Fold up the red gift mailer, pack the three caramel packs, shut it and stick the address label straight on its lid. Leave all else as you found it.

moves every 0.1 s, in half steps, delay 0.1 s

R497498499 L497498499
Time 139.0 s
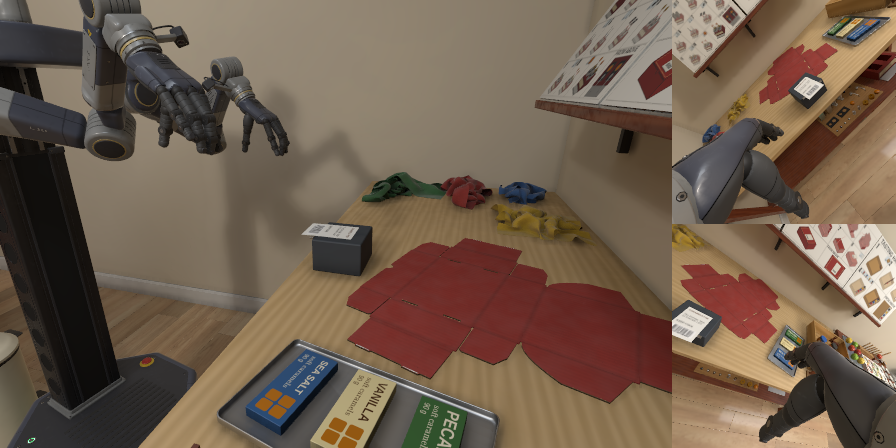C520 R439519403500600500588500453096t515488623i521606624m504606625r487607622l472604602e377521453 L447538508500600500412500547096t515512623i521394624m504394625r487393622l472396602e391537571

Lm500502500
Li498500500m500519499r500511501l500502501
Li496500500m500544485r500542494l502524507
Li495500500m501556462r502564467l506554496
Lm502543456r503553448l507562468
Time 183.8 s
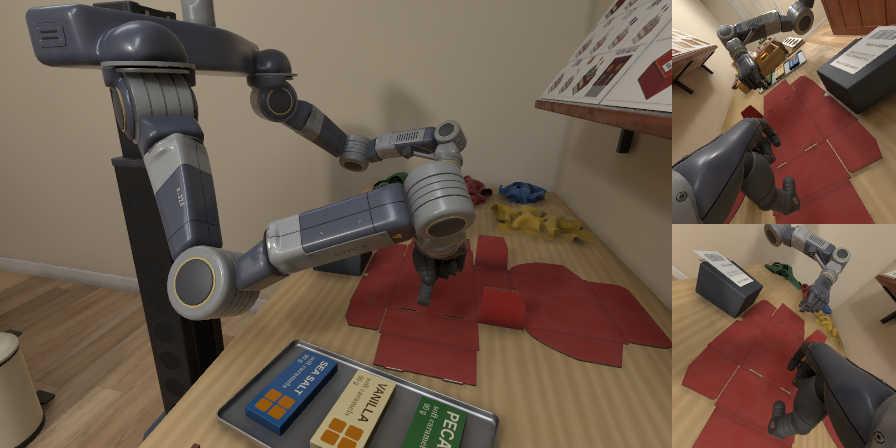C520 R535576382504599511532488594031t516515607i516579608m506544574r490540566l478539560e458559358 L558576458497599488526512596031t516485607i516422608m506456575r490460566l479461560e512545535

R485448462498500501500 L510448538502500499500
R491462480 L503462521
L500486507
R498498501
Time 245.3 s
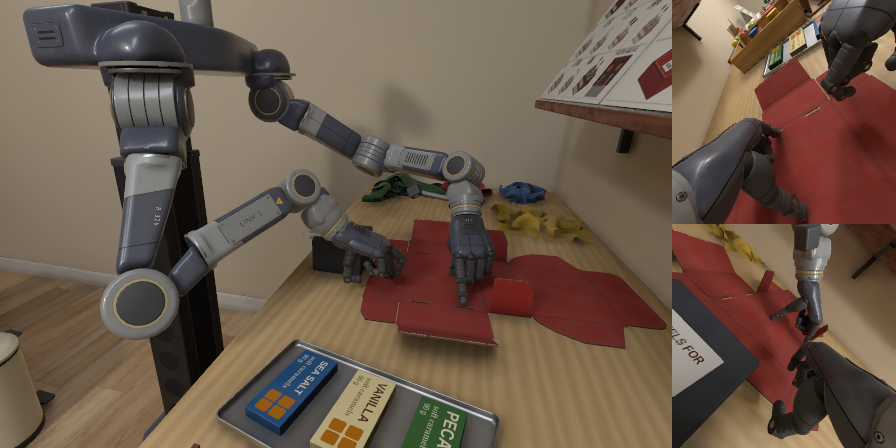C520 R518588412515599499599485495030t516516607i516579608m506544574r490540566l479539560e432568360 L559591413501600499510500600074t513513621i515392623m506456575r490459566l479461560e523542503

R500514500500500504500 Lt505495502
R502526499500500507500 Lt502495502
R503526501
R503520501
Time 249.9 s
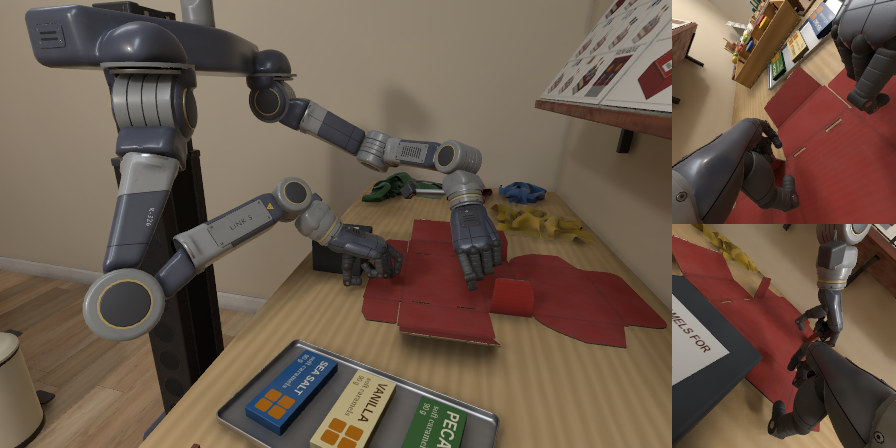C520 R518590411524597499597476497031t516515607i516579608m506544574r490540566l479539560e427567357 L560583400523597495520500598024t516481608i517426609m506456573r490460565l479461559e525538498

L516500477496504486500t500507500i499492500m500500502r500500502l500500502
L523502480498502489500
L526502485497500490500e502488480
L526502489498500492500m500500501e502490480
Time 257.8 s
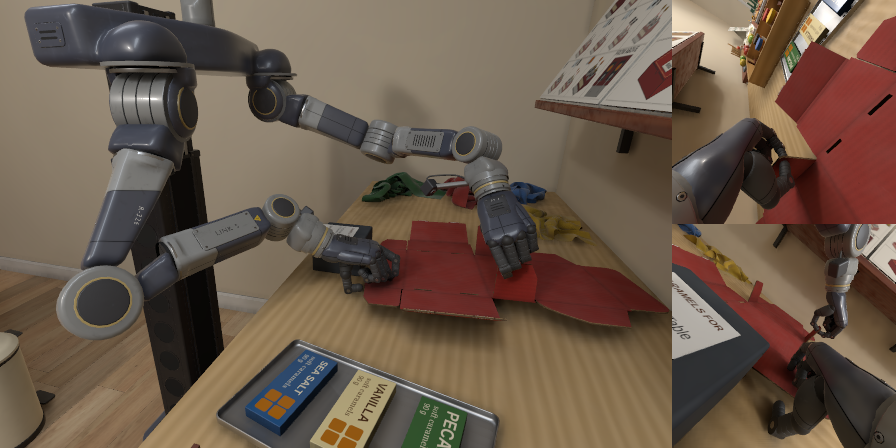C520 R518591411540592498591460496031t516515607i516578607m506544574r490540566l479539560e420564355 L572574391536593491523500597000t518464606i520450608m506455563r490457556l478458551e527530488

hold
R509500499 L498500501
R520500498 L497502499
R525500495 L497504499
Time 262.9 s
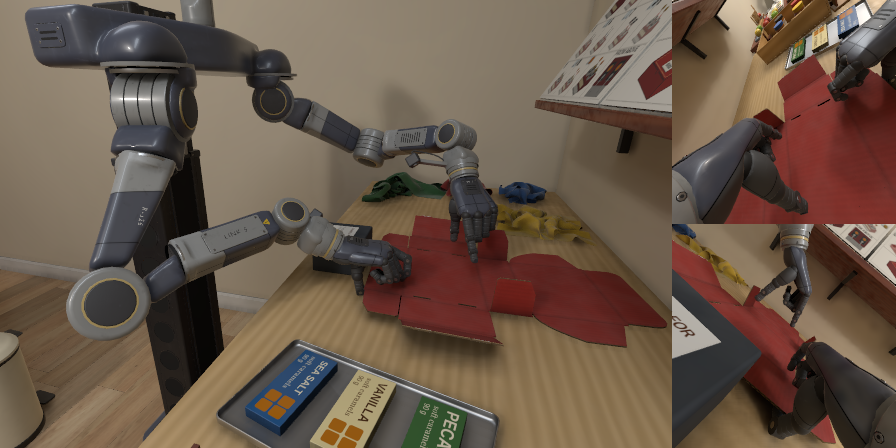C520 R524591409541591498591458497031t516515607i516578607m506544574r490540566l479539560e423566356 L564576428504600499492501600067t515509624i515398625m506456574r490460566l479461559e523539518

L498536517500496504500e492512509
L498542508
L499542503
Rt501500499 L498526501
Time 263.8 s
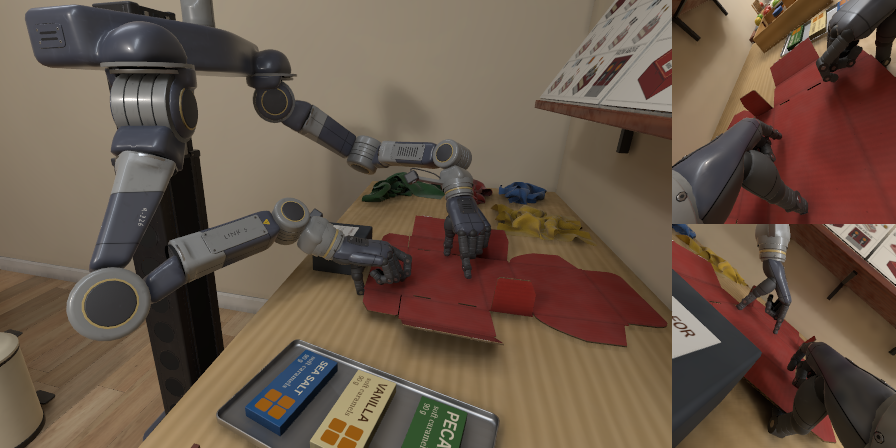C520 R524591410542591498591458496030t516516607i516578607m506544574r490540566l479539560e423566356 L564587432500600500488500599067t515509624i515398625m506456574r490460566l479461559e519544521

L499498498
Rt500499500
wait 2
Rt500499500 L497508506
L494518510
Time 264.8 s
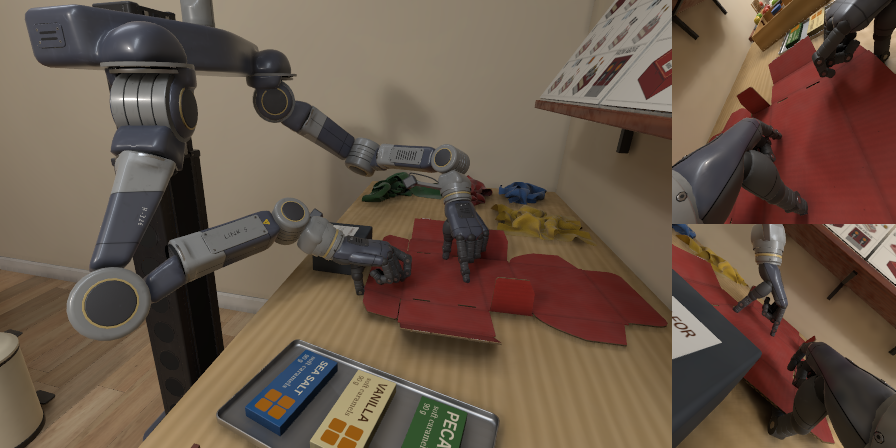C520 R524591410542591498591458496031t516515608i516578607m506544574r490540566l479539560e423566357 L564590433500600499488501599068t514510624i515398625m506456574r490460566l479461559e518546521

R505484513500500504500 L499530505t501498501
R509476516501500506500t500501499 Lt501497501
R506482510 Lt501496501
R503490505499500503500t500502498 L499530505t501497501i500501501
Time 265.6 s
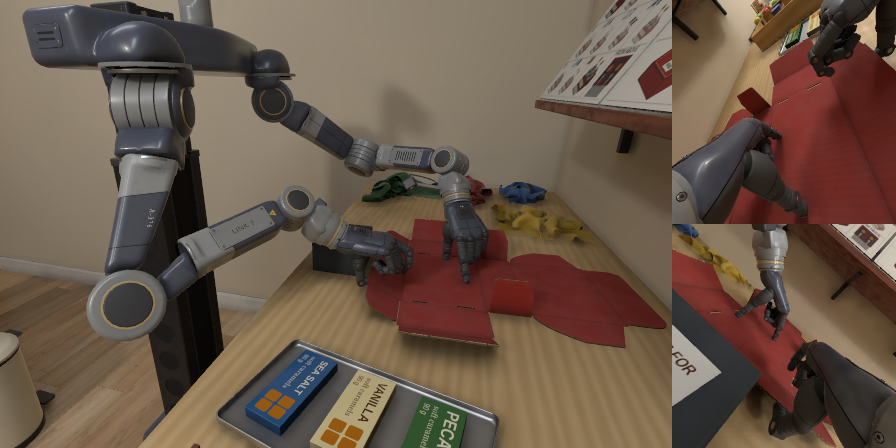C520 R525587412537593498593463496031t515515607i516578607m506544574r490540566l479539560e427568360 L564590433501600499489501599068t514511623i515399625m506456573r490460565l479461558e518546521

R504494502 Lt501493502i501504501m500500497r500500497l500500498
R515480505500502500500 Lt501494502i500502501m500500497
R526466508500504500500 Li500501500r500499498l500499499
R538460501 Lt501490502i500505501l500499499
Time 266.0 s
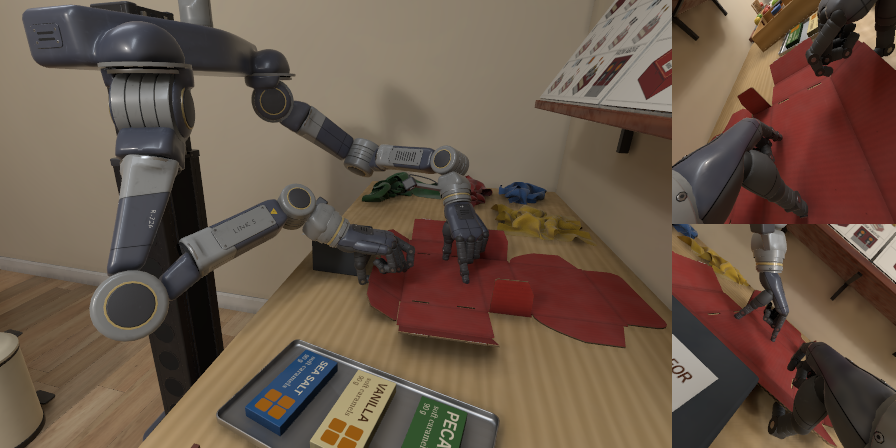C520 R526586413537593498593462496031t516515607i516578607m506544574r490540566l479539560e428569361 L564590432501600499488501599068t514511623i515401626m506456569r490460561l479461555e518546521

R549462492 Lt501486503i501511502m500500498r500499499l500499499
R556474486 Lt501488503i500509502m500500497r500499498l500499498
R561486485 Lt501490503i500507502
R561500485 Lt501492502i500505501
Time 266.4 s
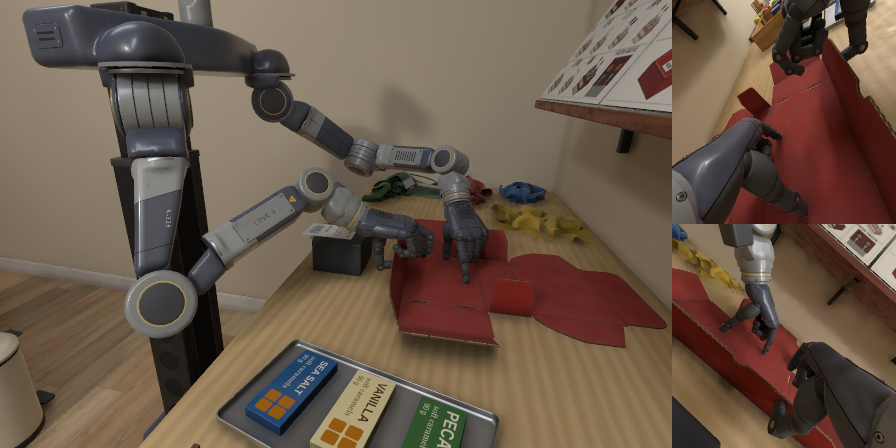C520 R535579412537593498593463495031t516515607i516578607m506544574r490540566l479539560e437571366 L564590433501600499488501599068t514511623i515399625m506456567r490459560l479460554e518546521

R558512485 Lt501494502i501503501m500500501r500499500
R550524487 Lt501495502i501502501m500500502r500500502l500500502
R540530489 Lt501496501i501500500m500500503r500500503l500501503
R527532491t499501499 Lm500500504
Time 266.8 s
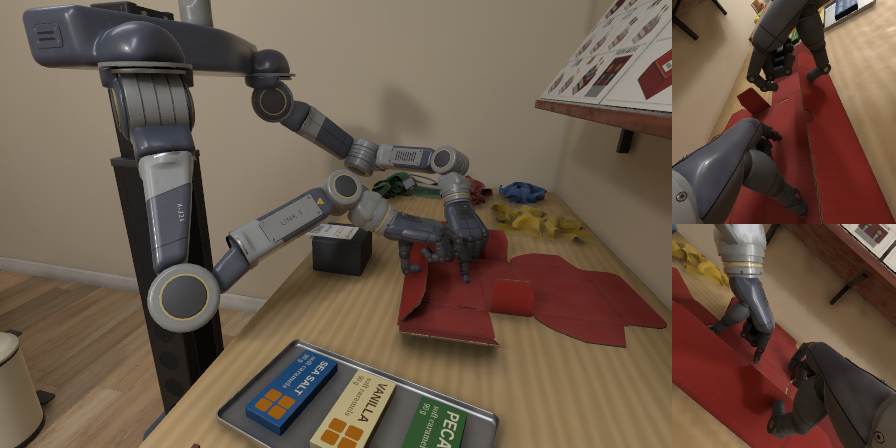C520 R547581409537593497593463495030t517516607i516578607m506544574r490540566l479539560e446569365 L564590433501600499488501599068t514510623i514400625m506456566r490458559l479459553e518546521

R519530493 Lr500501502l501501502
R515528494 Lt502491503i502506502m500500501
Rt499498500 Lt502493502i502505502m500500499r500500499l500500499
Lt502494502i502504502
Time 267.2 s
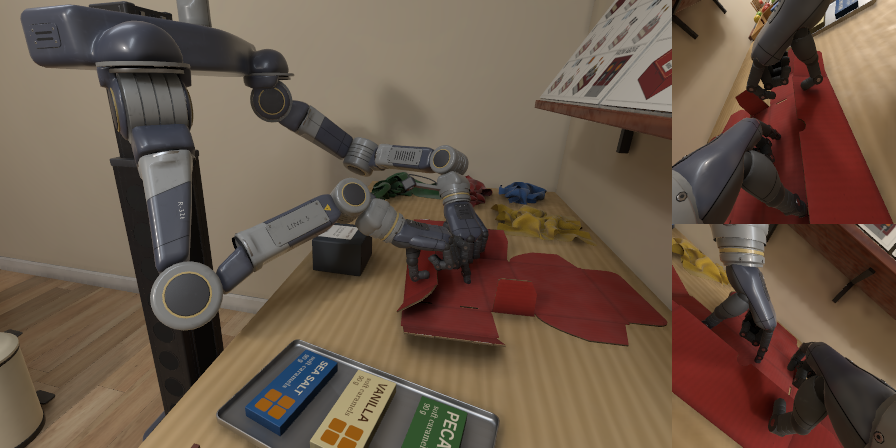C520 R549583409537593498593463495028t516518606i516578607m506544574r490540566l479539560e447569365 L563590433501600500488500599069t513510623i513398624m506456570r491459562l479461556e518546521

Rt500497500 Lt502495501i502503501r499500500l500499500
Lt502496502i502502501m500500501l501500501
Rt500496501 Li502501501m500500502r500500502
Lt502496502l500501501
Rt500496501 Li502501500m500500502r500500502l500500501
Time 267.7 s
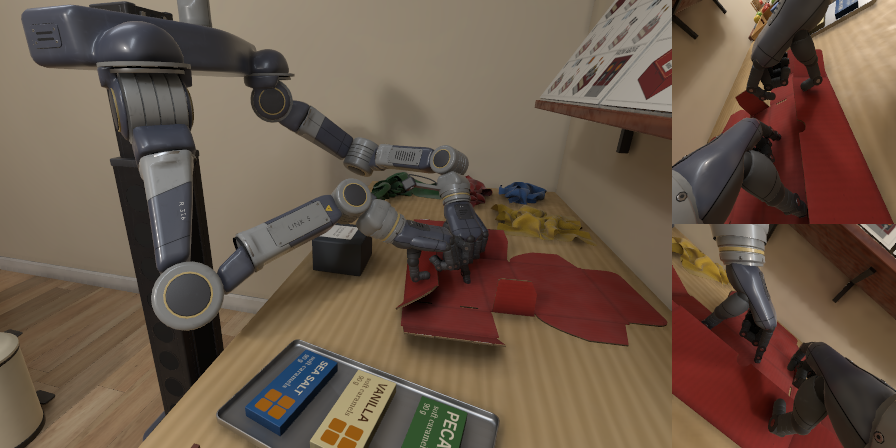C520 R550583409537593498593463495029t516517606i516578607m506544574r490540566l479539560e447569365 L563590433501600500488501599068t513511623i513399625m506456570r490459562l479460556e518546521

R506516494t500496501 Lt502497501i502500500l500500501
R494498497500498500500e493496492 Lt502495502i502502501l500500501
R478480501500496500500t500496501 Lt502490503i502506502m500500499r500500499l501500500
R458476504500494500500 Lt502491503i502505502m500500497r500500497l500499498
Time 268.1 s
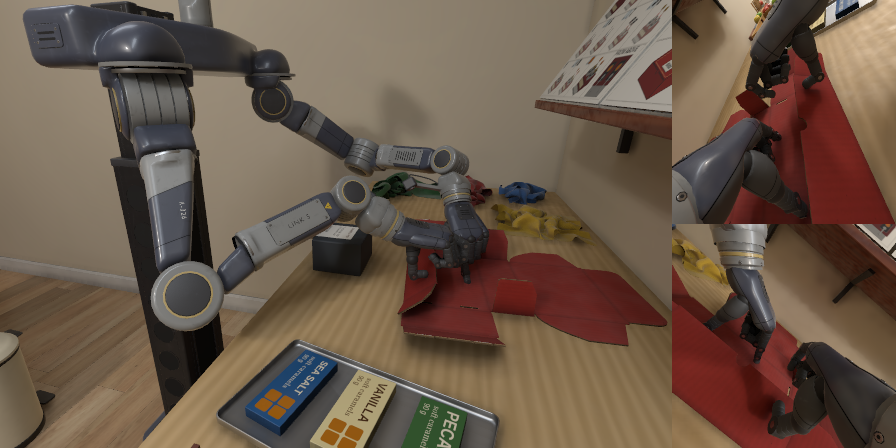C520 R549582408537593498593463496032t516514607i516578607m506544574r490540566l479539560e447568364 L564590433501600499488501599068t514511623i513399625m506456572r490459564l478461557e518546521

R446482506500490500500 Lt501486503i501510502
R444494503500488500500 Lt501488503i501508502m500500497r500500497l500500498
R447506501500486500500t499501499e442500488 Lt501490503i501506502m500500497r500500497l501499498
R451516499500486500500t499502499e440492480 Lt501485503i501510502m500500497l501499498
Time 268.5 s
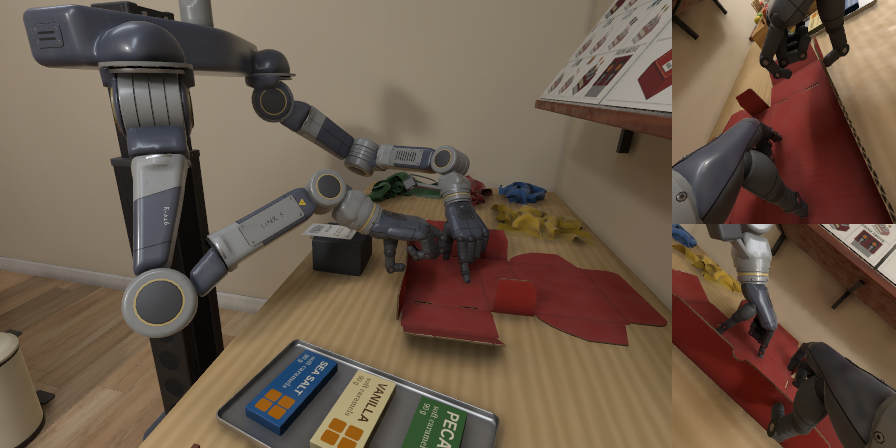C520 R537579409537593501593463503033t516513608i516578607m506544574r490540566l479539560e438570363 L564590433501600499488501599068t514511623i514401626m506456568r490459561l478460555e518546521

R457520497498488501500t500502499 Lt501477504i502518503m500500497r500499498l500499498
R476514498 Lt501480504i502516503r500499498l500500498
R493506500501498502500 Lt501486504i502511503m500499498r500499498l500500498
Lt502490503i502507502m500499498l500499498
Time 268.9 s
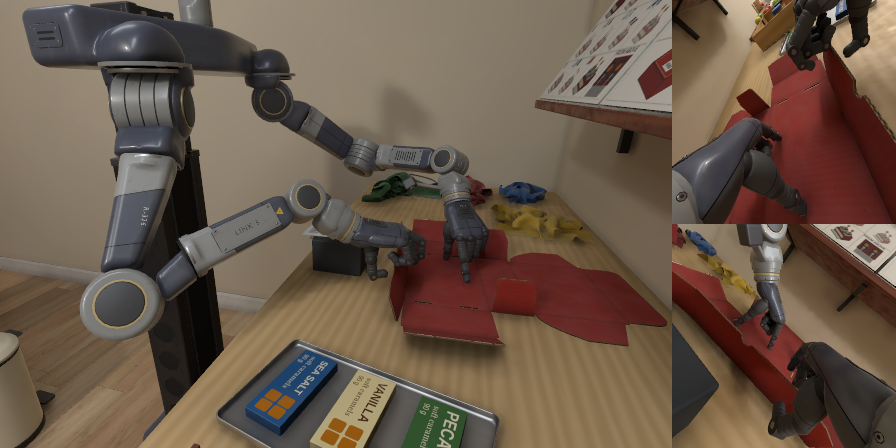C520 R530581409537593503592463509031t516515607i516578607m506544574r490540566l479539560e427568359 L564590433501600499488501599066t514509624i514401626m506456565r490458558l478459552e518546521

Lt501492502i501505501m500499499r500499499
Lt501494502i501503501m500500501r500499501l500500501
Lt501495502i501501501m500501503r500500502l501501502
R503502498 Lt501495501i501500500m500501504r500501503l501502503
Lt501496501i501499500m500501504r500501503l501501503
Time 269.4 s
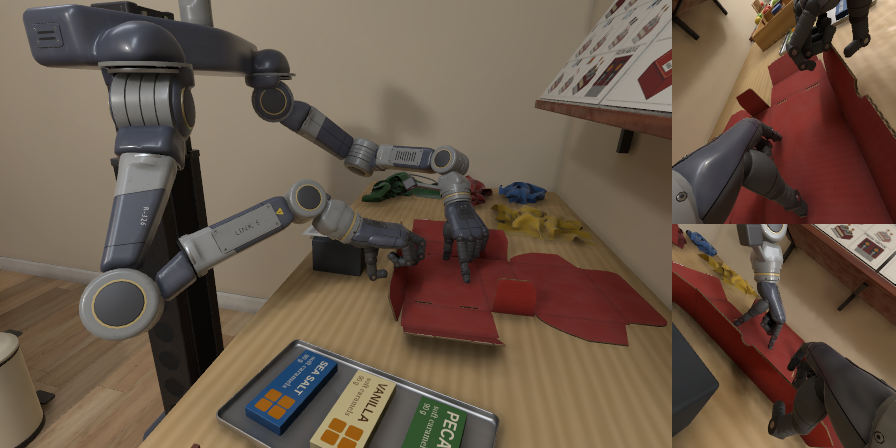C520 R530582409537593504592463509031t516515607i516578607m506544574r490540566l479539560e427568359 L564590433501600499488501599067t514510623i514401626m506456565r490458558l478459553e518546521

Lt501493502i501501501m500500503r500501503l500501503
Lt501488503i501506501m500500501r500500501l500500501
Lt501490503i501505502m500500498r500500499l500500499
Lt501493502i501503501
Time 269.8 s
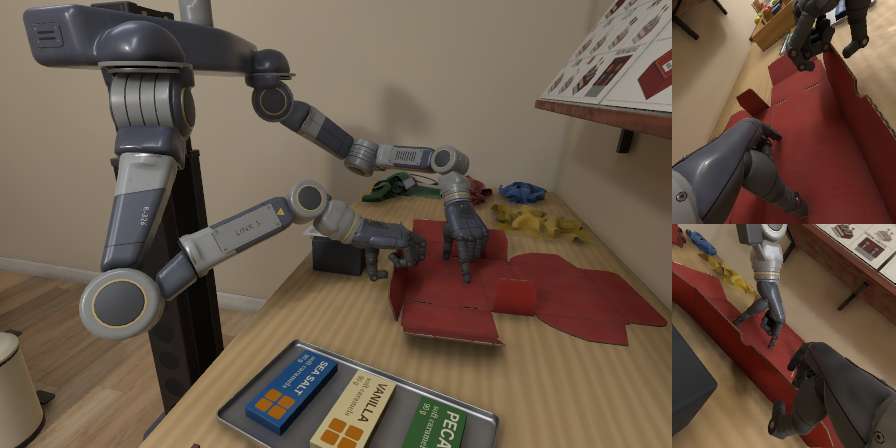C520 R530582409537593503592463509031t516515607i516578607m506544574r490540566l479539560e427568359 L564590433501600499488501599068t514510623i514400625m506456569r490459561l478460555e518546521

R501488497 Lt501494502i501502501m500500499
R496468493500498500500 Lt501496502i501501501m500500502r500500501l500500501
R486466485500494500500 L499520503m500500503r500500502
R474478476498490501500 L501502502501498502500t501497501i501500500m500500503r500500503l501500502
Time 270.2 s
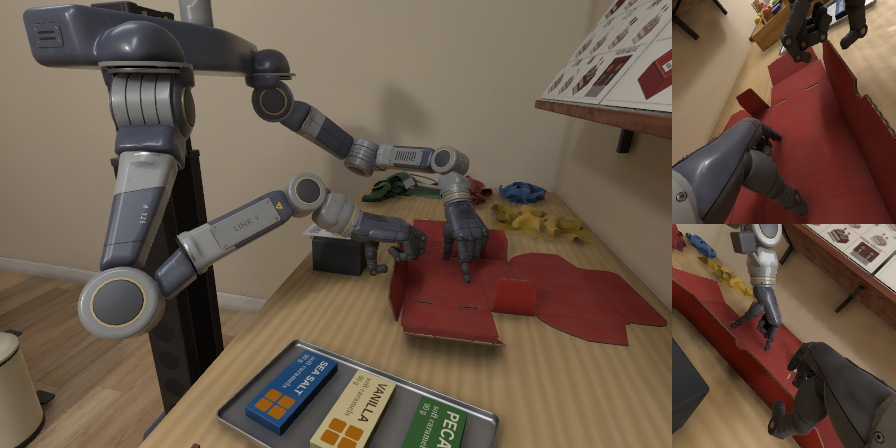C520 R529577408537593504592463511031t516515607i516578607m506544574r490540566l479539560e428567358 L564590433501600499488501599067t514510623i514400625m506456568r490459560l478460555e518546521

R464490470499488503500 L501490502501496502500m500500502l501501502
R459494469501488502500 L499484503m500500502
R455496471501486502500 L476482507i500498499m500500502r500501501l500500502e497494518
R456498472499486503500 L442486515t500502500i500496499m500500504r499500502l500500502
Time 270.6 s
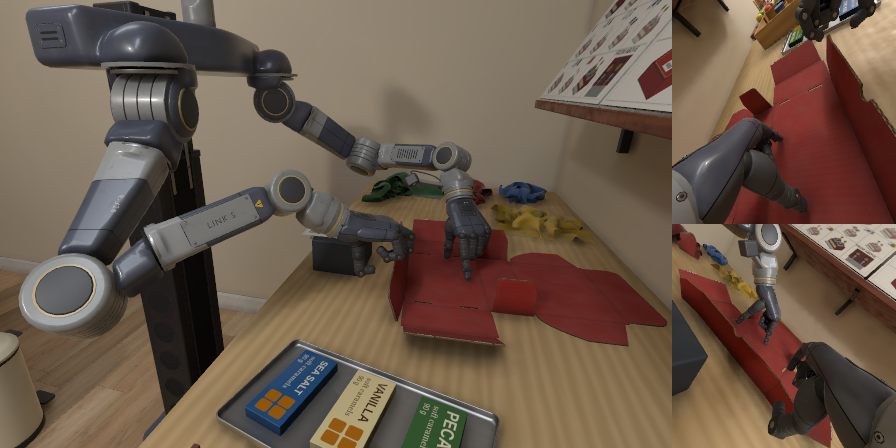C520 R521575401535593507591464519031t516515607i516578607m506544574r490540566l479539560e419558348 L564588433500600500486500599063t515507625i515402626m506456571r490459563l479461557e518545521

R458500471499486503500 L423498522i500495499
R458500471499486503500 L419508524r500500502l500500502
R463508473499488505500 L442516515
R471522478497490511500 L475524505
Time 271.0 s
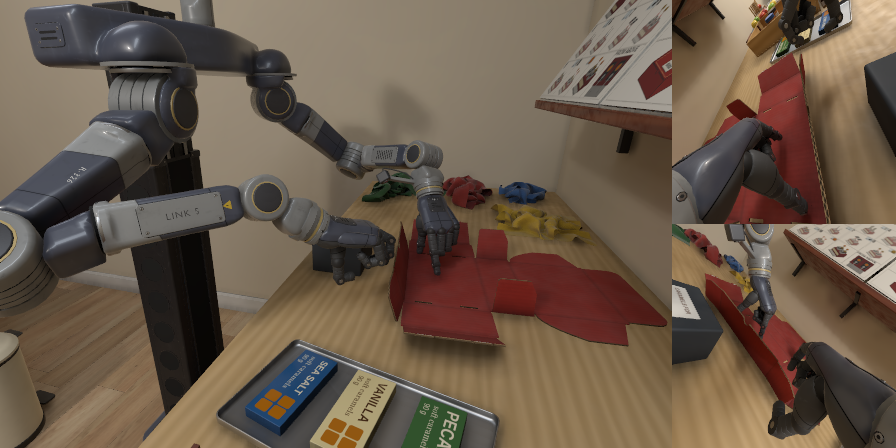C520 R512575394532594510590466529031t516515607i516578607m506544574r490540566l479539560e408543339 L548588437500600499486501599066t515508624i515400625m506457574r490459565l479461559e511550530

R483538487496494516500 L497528502e496504500
R493546495495498519500 L501524502r500500501
R498536501495500515500 L500528504
R501516502497500506500 Li501497499
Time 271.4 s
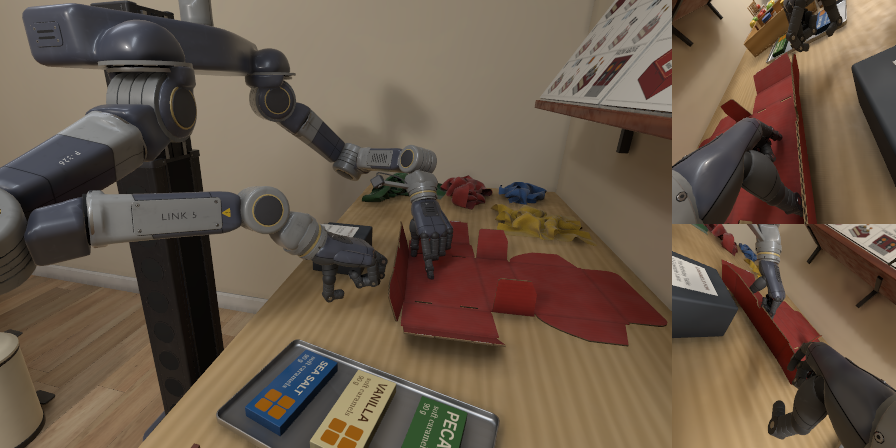C520 R508583392521598508592478533031t516515607i516578607m506544574r490540566l479539560e409534335 L546590437501600499486501599067t515510623i515400626m506456574r490460566l479461560e509551531

R501504502 Lt501497501i501496499
R501500502
Li501496499
Lt501497501i501496499
Lt501497501
R504498502 Lt501496501
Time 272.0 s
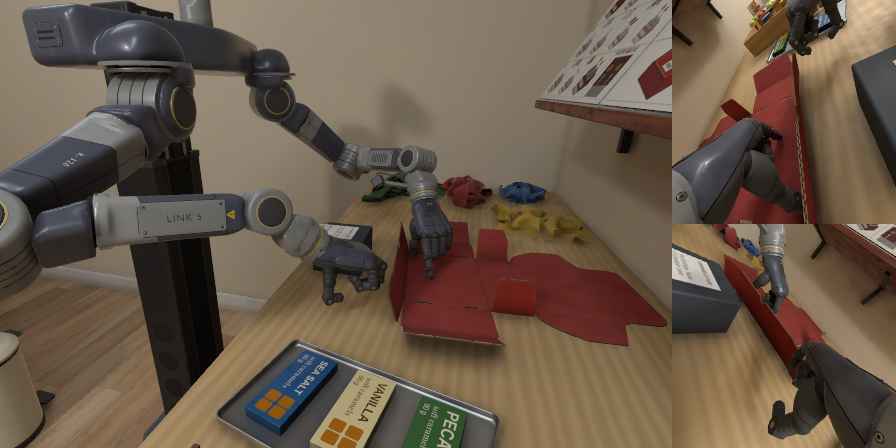C520 R508584392519598507592479533031t516515607i516578607m506544574r490540566l479539560e410535335 L546590437500600500486500599067t515510624i515399625m506456574r490459566l479461560e510551531

Li500496499
hold
hold
R541500488499500505500
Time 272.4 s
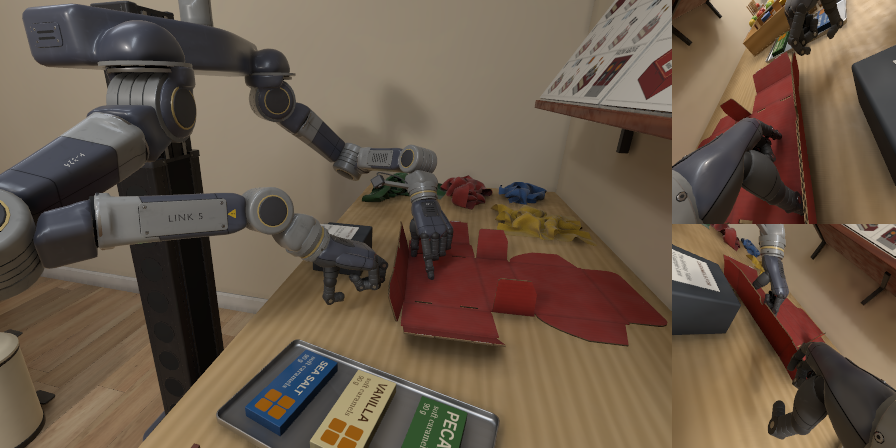C520 R508584392519598507592479533031t516515607i516578607m506544574r490540566l479539560e411535334 L546590437500600500486500599067t515510624i515398625m506456574r490459566l479461560e510551531

R581500476498500508500 Lt501495501
R589500485499502505500
R576500500498506501500 Lt501494501i501497499
R561500518499514498500 Lt501495501
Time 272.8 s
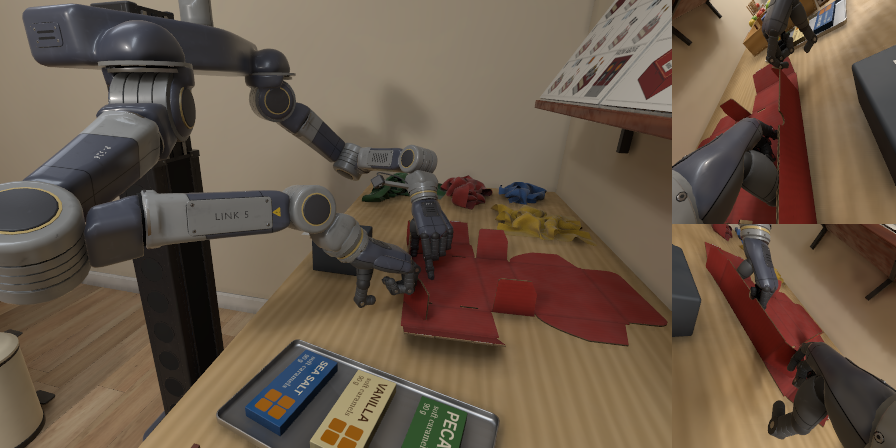C520 R523584389515599505593484533030t516515607i516578607m506544574r490540566l479539560e426533331 L546590437500600500486500599068t515510623i515398625m506456574r490459566l479461560e510551531

R548500535499520498500e559548526 Lt500494501
R534500547500528500500
R523500556500534500500 Lt500494501
R510500552499532498500
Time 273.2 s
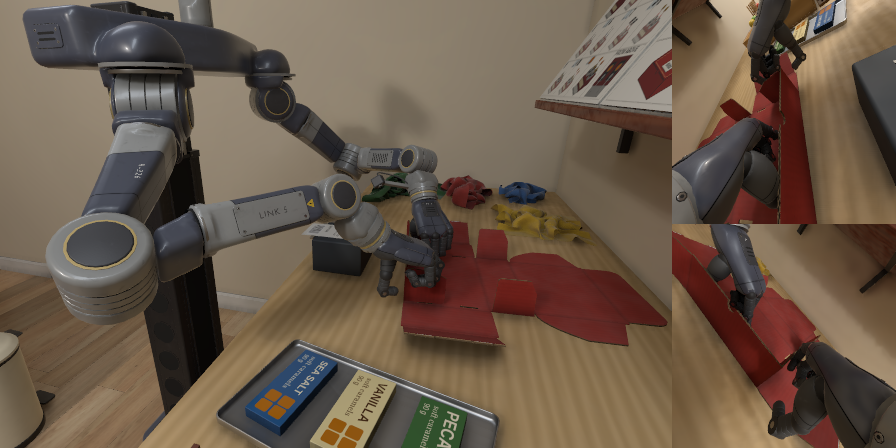C520 R533584396516599503597484516030t516515607i516578607m506544574r490540566l479539560e439543337 L546590437500600500486500599068t515510623i515398625m506456574r490459566l479461560e510551531

R501500530499518498500i500501500
hold
hold
R500500500500500500500 L500500500500500500500
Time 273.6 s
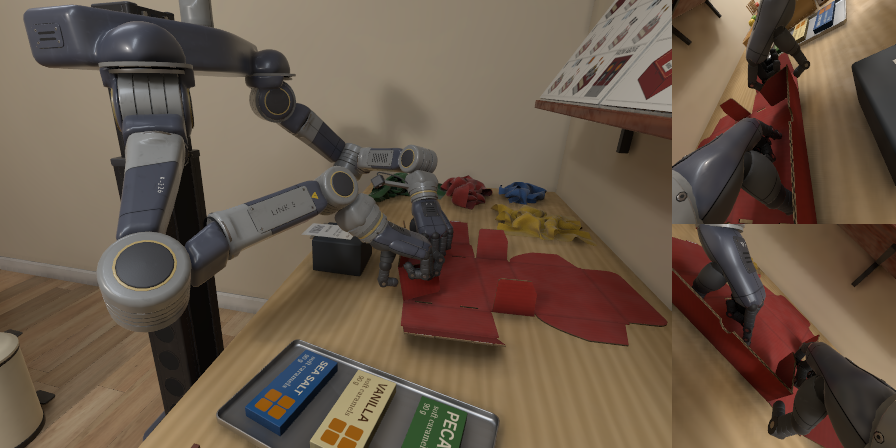C520 R533584402517599501598483504031t516515607i516579607m506544574r490540566l479539560e445551344 L546590437500600500486500599067t515509623i515398625m506456574r490459566l479461560e510551531

hold
Ri500500501 Lt499499501
Lt500501500
Lt499502500
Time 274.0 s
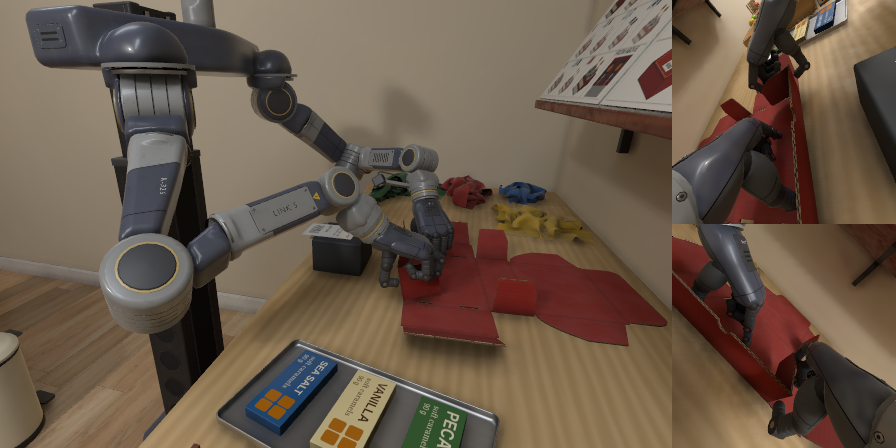C520 R534584402517599501598483504031t516515607i516579608m506544574r490540566l479539560e445551344 L547590437500600500486500599064t515506624i516397625m506456574r490459566l479461560e510551531

Lt500502499
Lt500503499i499498499
R499500503 L498504501t500501499i499499499
R496500514500508500500i500499499 L499516503t501499500
R495500524499516498500 L499530503t501497501i500498499
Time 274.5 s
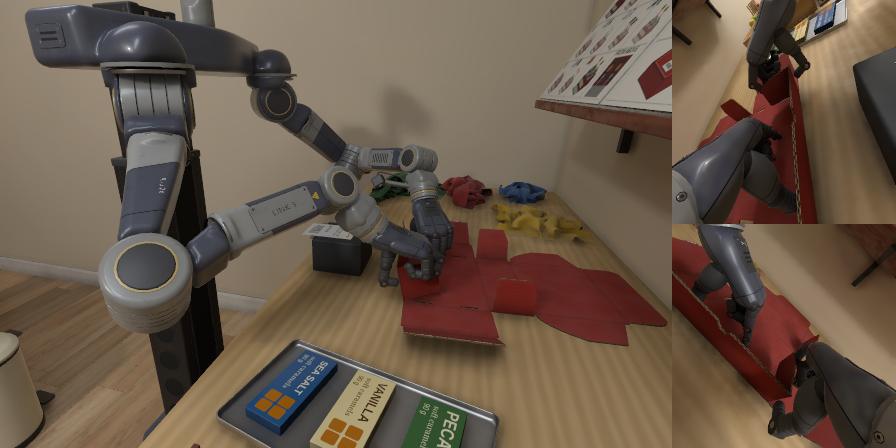C520 R534584402517599501598483503031t516515607i516579608m506544574r490540566l479539560e445551344 L547590437500600500486500599066t514508623i515399625m506456574r490459566l479461560e510551531

R496500521499512498500 L499532505500502500500
L500532507
Li501496498
Lt502495501i501495498
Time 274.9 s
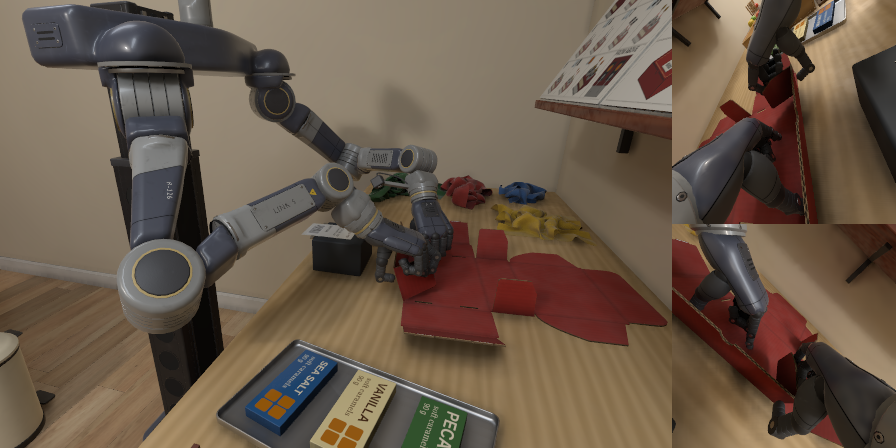C520 R533584405518598499598482496031t516515607i516578607m506544574r490540566l479539560e447554348 L546590437501600500487500599066t514509623i514399625m506456574r490459566l479461560e510551530

Li502494498
Li502494497
Ri500501500m500500501 Li502493497
R502502503 Li501493497
Li501493497
Li501493497
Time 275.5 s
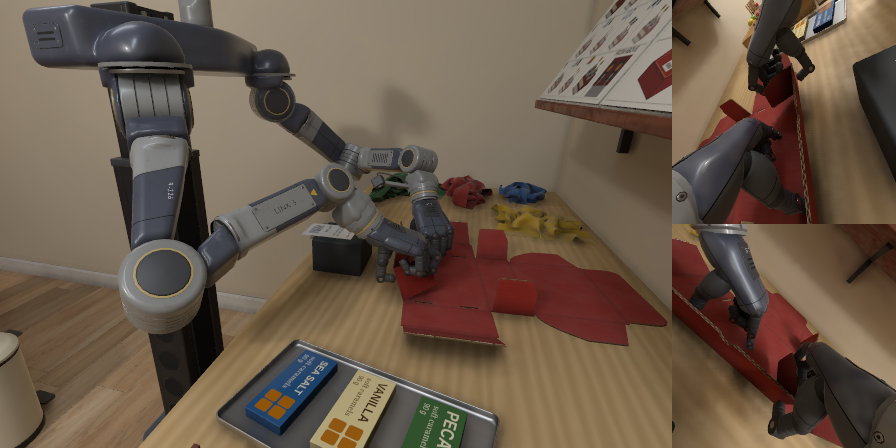C520 R533584405518598499598482496031t516515607i516579607m506544574r490540566l479539560e447555348 L547590437501600501487499599066t515508623i515398625m506456574r490459566l479461560e510551530

Li501492497
hold
R500500504500502507500t501505499i501495500 Li501492496
R503496512500506521500
R503492517501508522500 L499530505497500502500i501494497
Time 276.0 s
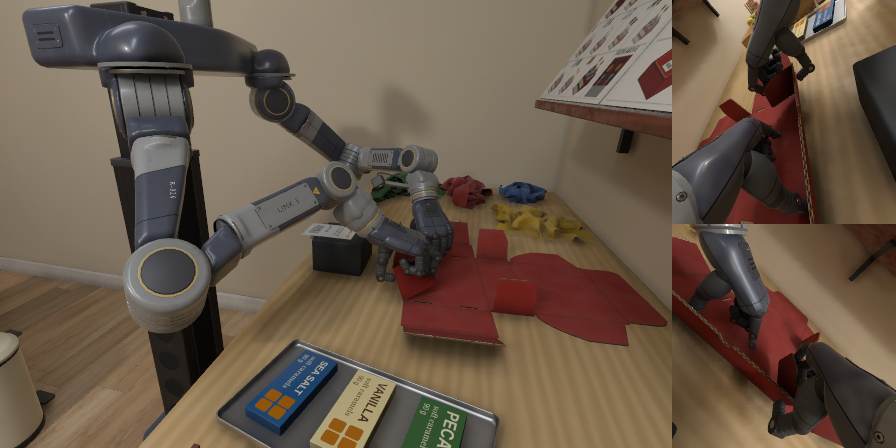C520 R533584406514599499599486495028t516517607i516577607m506544575r490540566l479539560e449554348 L547590437501600501487499599068t515508623i515395624m506456574r490459566l479461560e510551530

R503494517500504512500t499499500i500495500
R502498515i500495500m500500499
R501500513t500499500i500495500
R500500512i500495500 Li501495497
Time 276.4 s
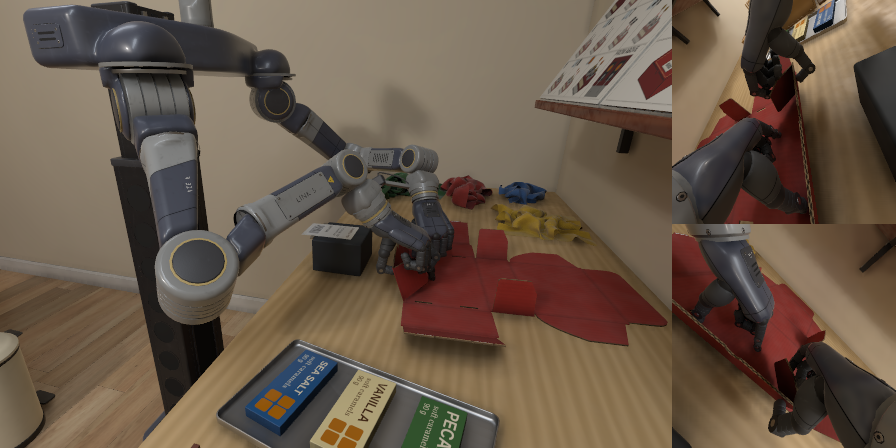C520 R533583409506600499600494493025t516517607i517571607m506544575r490540566l479539560e457553350 L547590437500600501487499599067t515508623i515395624m506456574r490459566l479461560e511551530

R501500509i501495500
R501500509i500495500
R500500507t500502500i500499500
R500500504t501506499i501496498m500500498r500500497l500500498
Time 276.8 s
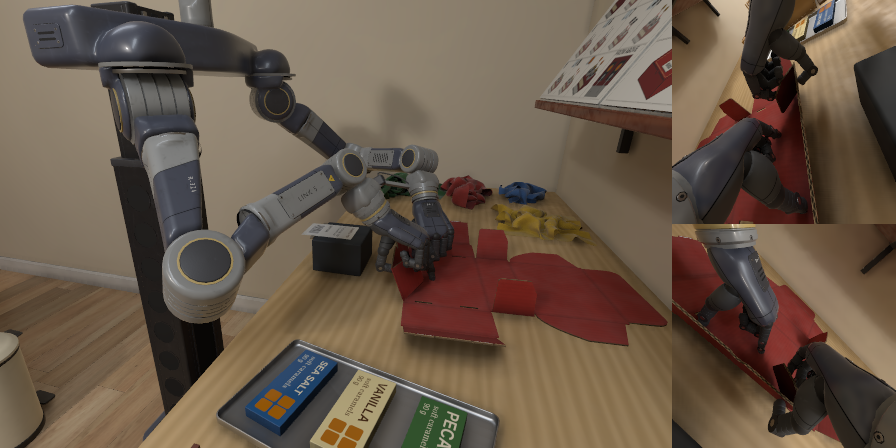C520 R533583411506600499600494492022t516517607i517566608m506544574r490540566l479539560e458553351 L547590437500600501486499599067t515508623i515395624m506456574r490459566l479461560e511551530

R500500504t500508498i501495497m500500497l501500497
Ri501493497m500500497r500500497 Li500495498
Rt501507498i501494498m500500497r500500497l501501497
Rm500500497r500500497
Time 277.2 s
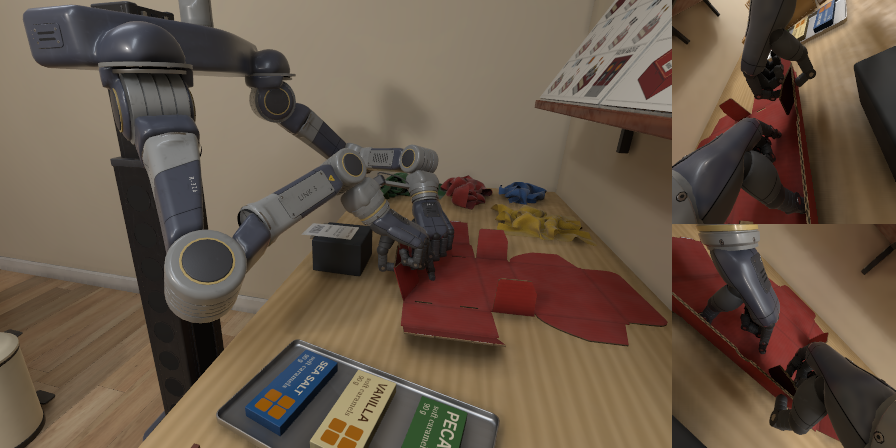C520 R532583411506600499600494493013t516524605i518561605m506544571r490540563l479539557e458553352 L547590437500600501486499599067t515508623i515395624m506456574r490459566l479461560e511551530

Rt501508498i501494499m500500497r500500497l500500498 Li500496498
R501500502t501508498i501494499m500500497r500500497l500500498
Rt501508498i501494499m500500497l500500498 Li500497498
Rt501507498i501495498m500500497r500501497l500501498
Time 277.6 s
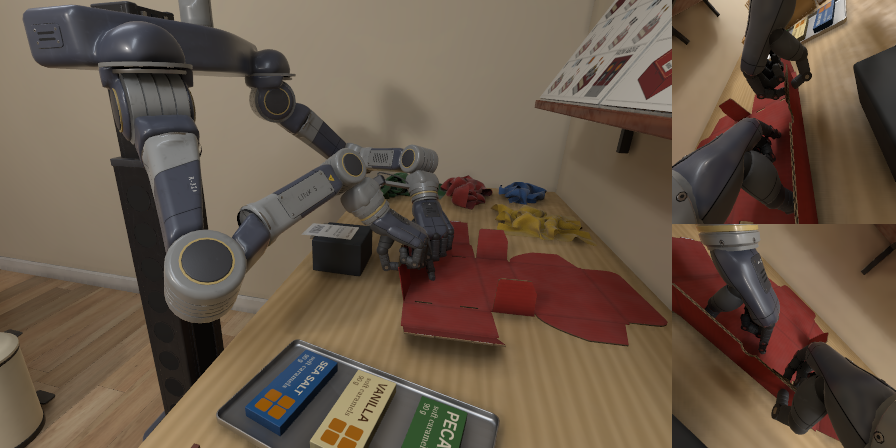C520 R532583411506600499600494493003t517531605i520554604m506544568r490540560l479540554e458553352 L547590437500600501487499599067t515508623i515395624m506456574r490459566l479461560e511551530

Rt501508497i501494497m500500497l500501498 Lt502496501
Rt501507496i501492495m500500497l500501498
R501500502t502512494i502486493r500501499 L501500502500500500500
Ri503485493m500500498l500501499 Li501496498
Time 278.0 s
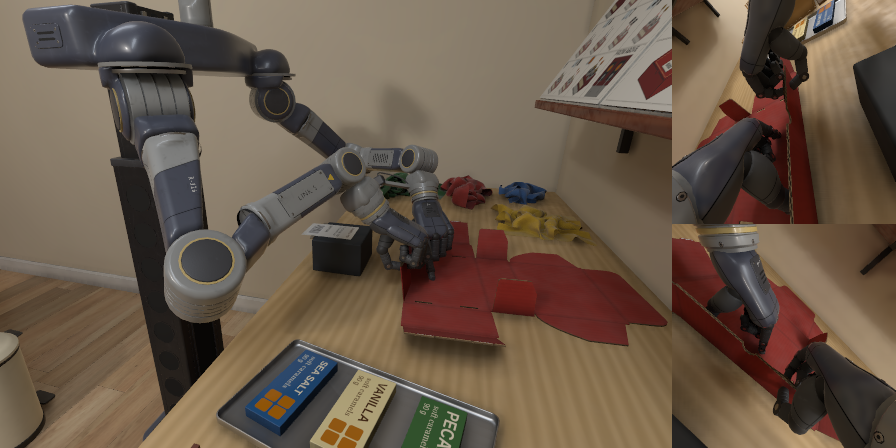C520 R532583411506600499600494492001t517534605i519556605m506545564r490541557l478541552e458553352 L547590437500600502487498599067t515507624i515395624m506456574r490459566l479461560e510551530

R501502502r499501499 Lt501499500
Rt502512493r499501499 Lt499502500
Lt499503500
Lt499503499
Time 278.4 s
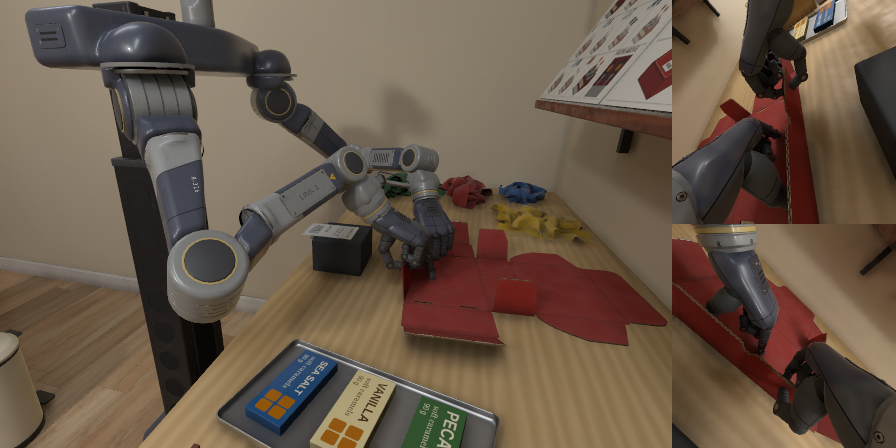C520 R533582411506600499600494492001t517534606i519555607m506545563r490542556l478542551e459553352 L547590437500600501487499599065t516506624i515395624m506456574r490459566l479461560e510551530

L498506501t499503499
R496508500 L498518504498500501500t499502499
R496510500 L497530506t500499500i500496498
L498532508t501496501i500496498
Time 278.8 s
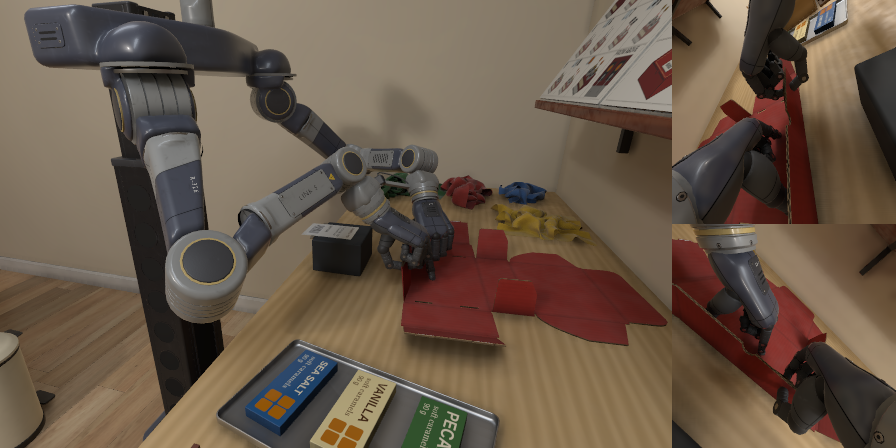C520 R533583411506600500599494492001t518534606i519555607m506545563r490542556l478542551e458553352 L547590437500600500486500599068t514509623i515396624m506456574r490459566l479461560e510552530

Li500496498
hold
Li501497498
Rt500512493i503485491r500501499 Lt502496501
Rt500509496i502489494r500501500
Rt500503499i501497499r500501500 Lt503497501
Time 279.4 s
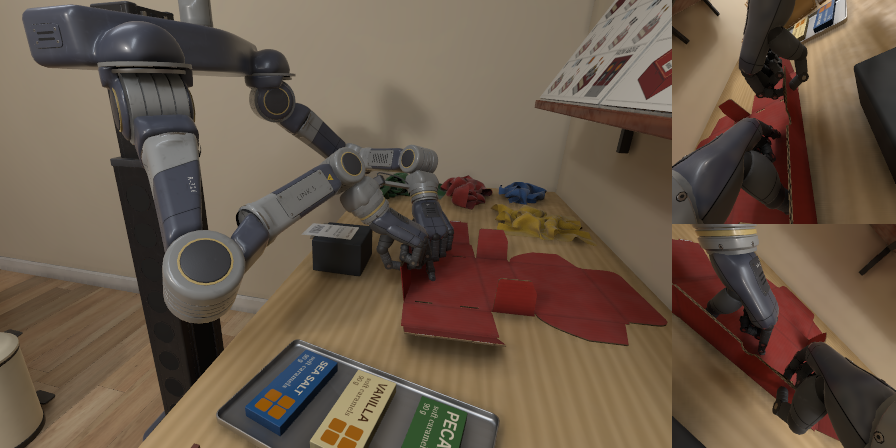C520 R532583411507600500599493492001t518534606i519555607m506545563r490542556l478542551e458553352 L546590437500600501486499599067t514508623i514395624m506456574r490459566l479461560e510551529

R501510502499498503500t500499500i500501500r500499500 Li501497499
R503510501t500497500i499502500
R504506495t499496500i499503500 Li502498499
R505504488t500495500i499506500m500500501r500500501 Lt504497501
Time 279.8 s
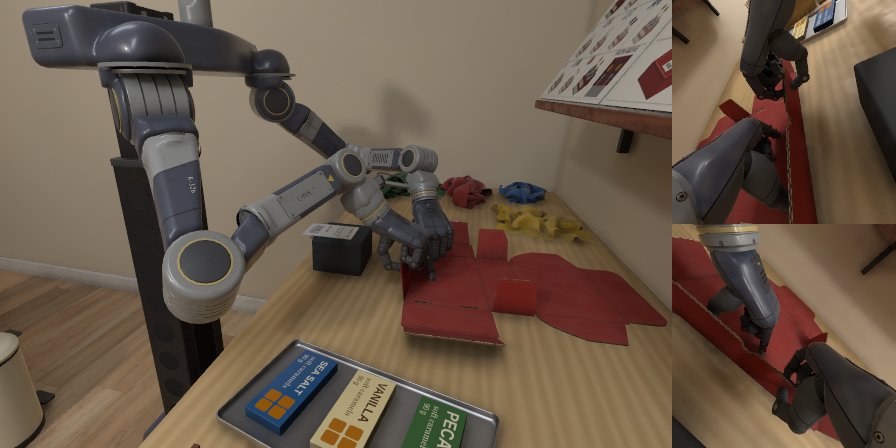C520 R533583411506600500600494493003t518533606i519556607m506545562r490542556l478542551e458553352 L546590437500600502486499599068t514508623i515394624m506456574r490459566l479461560e510551529

R505502485t498487500i497516500m500500503r500499502l500500503 Li501499499
R503502482t496481502i497520500m500499509r500499506l501498505 Li501499499
R502502480t496483502m500499508r500499504l501497505
R502502480t498491502m500499511l501498504
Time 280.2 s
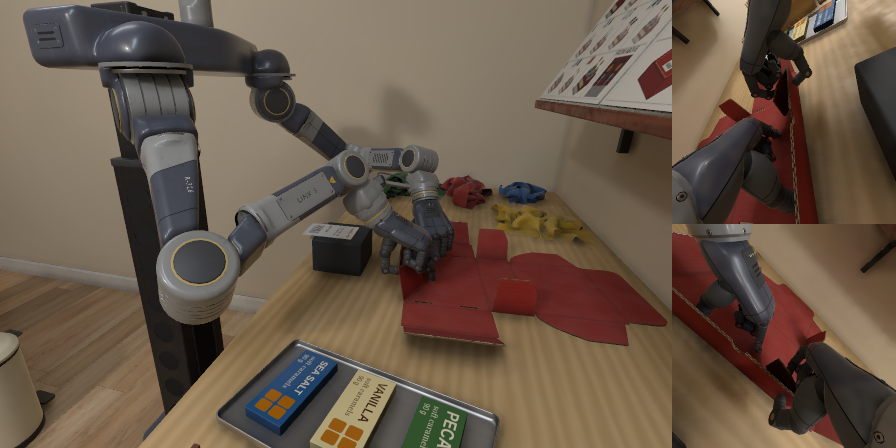C520 R533584408506600499600494493023t517520607i517571607m506544565r490541559l478541553e456553350 L547590437500600501486499599067t515508624i515395624m506456574r490459566l479461560e511551529

R500500477501496497500t501502499i500502500m500500506r500500502l500500502
R492504470501484486500m500500503l500500502
R484508465500472477500r500500502l500500502e406496467
R485502467500468484500t500502499r500500502 Li500499499
